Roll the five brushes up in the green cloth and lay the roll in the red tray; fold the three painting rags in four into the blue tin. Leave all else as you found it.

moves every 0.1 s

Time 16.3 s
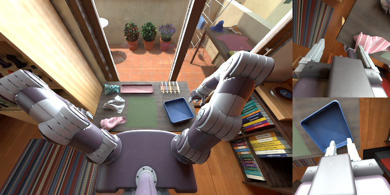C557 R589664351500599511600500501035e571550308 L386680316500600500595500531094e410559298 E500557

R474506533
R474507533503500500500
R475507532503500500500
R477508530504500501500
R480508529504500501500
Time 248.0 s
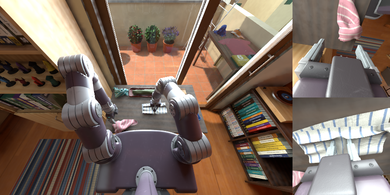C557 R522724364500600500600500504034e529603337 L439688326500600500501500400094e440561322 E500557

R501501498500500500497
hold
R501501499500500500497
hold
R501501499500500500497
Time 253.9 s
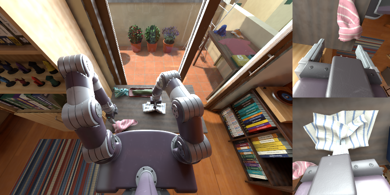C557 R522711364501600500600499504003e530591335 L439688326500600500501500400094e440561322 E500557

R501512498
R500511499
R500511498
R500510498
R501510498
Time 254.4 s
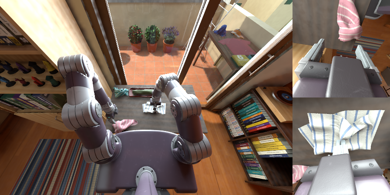C557 R522717363501600500600499504003e529596336 L439688326500600500501500400094e440561322 E500557

R501510499
R501508499
R500506499
R500504499
R501505499
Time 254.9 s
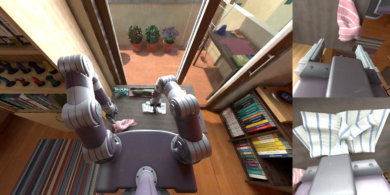C557 R522721363501600500600499504003e529600337 L439688326500600500501500400094e440561322 E500557

R501505499
R501504499
R500504499
R500504499
hold
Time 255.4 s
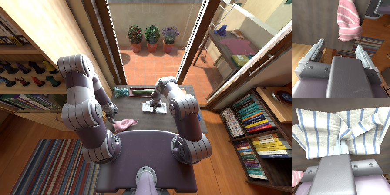C557 R522724363501600500600499504003e529602337 L439688326500600500501500400094e440561322 E500557

hold
hold
R501501499500500501540
R501501499500500501540
R501501499500500500540
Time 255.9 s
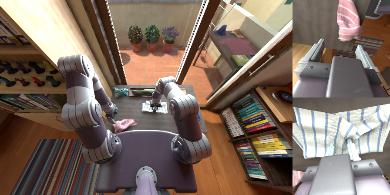C557 R522724363500600500600500504044e529603337 L439688326500600500501500400094e440561322 E500557

R500500500500500500540
R500500499500500500536
hold
hold
hold
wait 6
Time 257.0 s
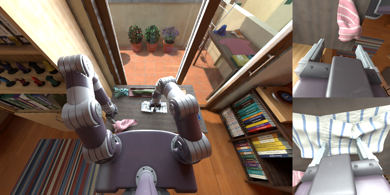C557 R522724363500600500600500504080e529603337 L439688326500600500501500400094e440561322 E500557

R501492499
R500484499
R500479499
R500479498
R501480498
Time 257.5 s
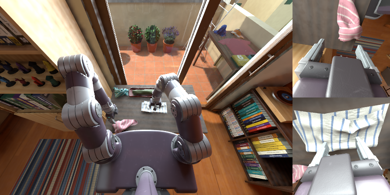C557 R522716363500600500600500504080e530596336 L439688326500600500501500400094e440561322 E500557

R501481499
R501482499
R500483499
R500488499
R500493499
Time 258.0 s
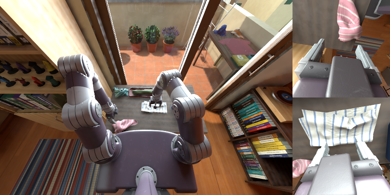C557 R522708363500600500600500504080e530588334 L439688326500600500501500400094e440561322 E500557

hold
hold
hold
R491502502500500500493
R482504504
R477505505500501499493
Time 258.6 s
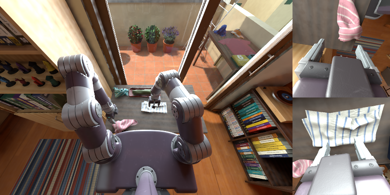C557 R518709364500600500600500504073e527589334 L439688326500600500501500400094e440561322 E500557

R477505506
R477505506500501500493
R477505505
R477505505501501500493
R478505505501501500500
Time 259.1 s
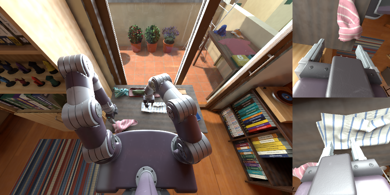C557 R506712367502600500600498502052e520595333 L439688326500600500501500400094e440561322 E500557

R479505505500501500493
R482504504500501500500
R487503503
R494501501
R498500500
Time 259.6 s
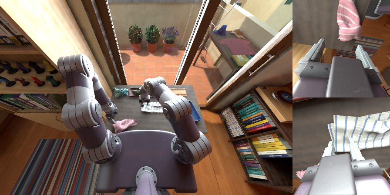C557 R497714369502600500600498501045e515600333 L439688326500600500501500400094e440561322 E500557

hold
hold
R499504500500500500495
R498509501
R497511501
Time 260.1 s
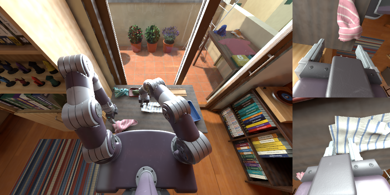C557 R496717370502600500600498501040e514603333 L439688326500600500501500400094e440561322 E500557

R498510501
R499506499
hold
R501499499
hold
hold
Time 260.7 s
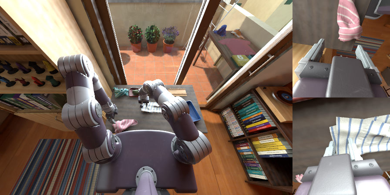C557 R496719370502600500600498501040e514606334 L439688326500600500501500400094e440561322 E500557

hold
R501503499
R501506499
R501506499
R500505500
R500505499
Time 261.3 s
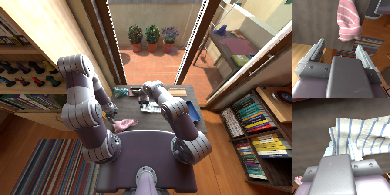C557 R496722370502600500600498501040e514608334 L439688326500600500501500400094e440561322 E500557

R501504499
R501503499
R501503499
R501503499
R501502500
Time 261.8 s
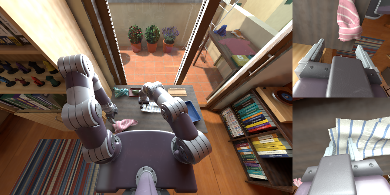C557 R496724370502600500600498501040e514610334 L439688326500600500501500400094e440561322 E500557

hold
hold
R501502499501500500497
hold
R501502499500500500497
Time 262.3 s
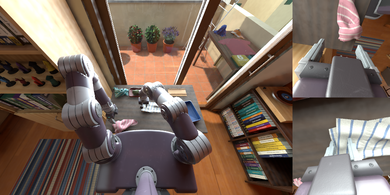C557 R495724370501600500600499501037e514610334 L439688326500600500501500400094e440561322 E500557

hold
R502502499500500499497
hold
R502502498500500500497
hold
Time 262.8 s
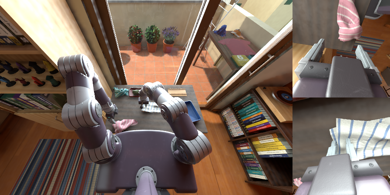C557 R495724370501600500600499501028e514611334 L439688326500600500501500400094e440561322 E500557

R502502498501500499497
hold
R502502498500500500497
hold
R502502498500500499497
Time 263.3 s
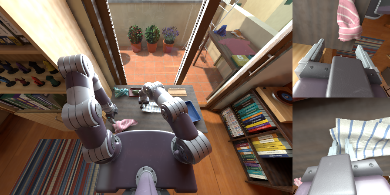C557 R495724370501600500600499501023e514610334 L439688326500600500501500400094e440561322 E500557

R502502498500500499500
R502502498500500500497
R502502498500500500500
R502502498500500499497
hold
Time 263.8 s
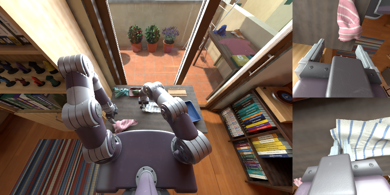C557 R495724370502600500600498501015e514610334 L439688326500600500501500400094e440561322 E500557

R502502498500500500497
hold
R502502498500500500497
hold
R502502498500500500497
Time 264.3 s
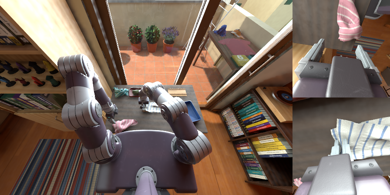C557 R495724370502600500600498501011e514610334 L439688326500600500501500400094e440561322 E500557

hold
hold
R502502498500500499497
hold
hold
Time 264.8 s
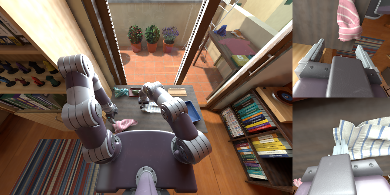C557 R495724370502600500600498501003e514610334 L439688326500600500501500400094e440561322 E500557

hold
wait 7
R502502498500500500497
hold
hold
R501502498499500500504
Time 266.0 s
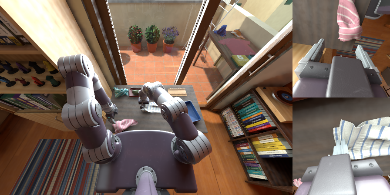C557 R496724370502600500600498501002e514610334 L439688326500600500501500400094e440561322 E500557

hold
R502502498500500500500
hold
hold
R502499498
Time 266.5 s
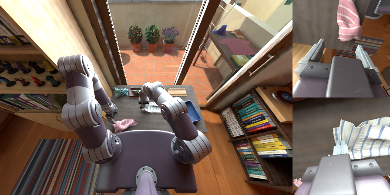C557 R496724370502600500600498501003e514610334 L439688326500600500501500400094e440561322 E500557

R502496498
R502493499
R501491499
R501490499
R502490499
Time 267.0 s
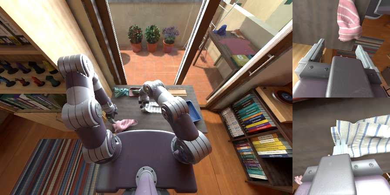C557 R496720370502600500600498501002e514607334 L439688326500600500501500400094e440561322 E500557

R503488499
R504486498
R504485498
R503486498
R502490499
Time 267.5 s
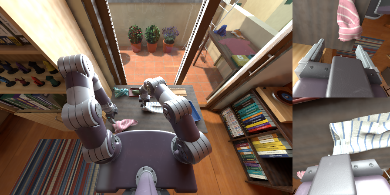C557 R497714369502600500600498501003e515600333 L439688326500600500501500400094e440561322 E500557

R502494499
hold
hold
hold
hold
R500504497
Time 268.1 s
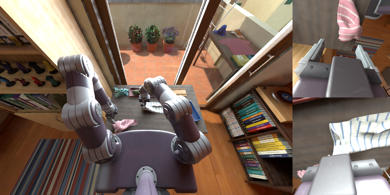C557 R497713370502600500600498500002e515599333 L439688326500600500501500400094e440561322 E500557

R500508495
R499510495
R499510496
R500510496
R500509496
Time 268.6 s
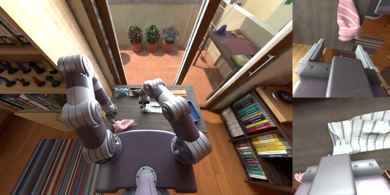C557 R497718368502600500600498501002e514603333 L439688326500600500501500400094e440561322 E500557

R500507497
R501506497
R501504498
R501504498
R501504499
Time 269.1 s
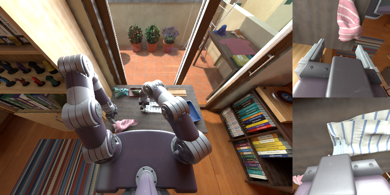C557 R497722367502600500600498501002e514606333 L439688326500600500501500400094e440561322 E500557

R501504498
R501503498
R500503499
R501502499
R501500499
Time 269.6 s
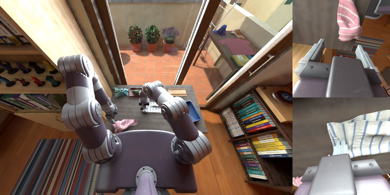C557 R497724367502600500600498501002e514608333 L439688326500600500501500400094e440561322 E500557

hold
hold
R501499499500500500534
hold
hold
hold
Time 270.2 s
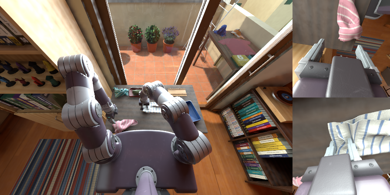C557 R497723367502600500600498501036e514608333 L439688326500600500501500400094e440561322 E500557

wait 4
R501494500
R501489500
R500486500
R501486500
R501486500
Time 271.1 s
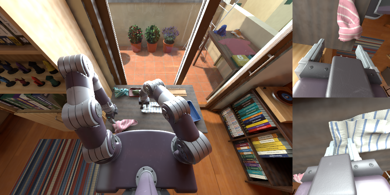C557 R497719367502600500600498501036e514603333 L439688326500600500501500400094e440561322 E500557

R501487500
R500491500
hold
hold
hold
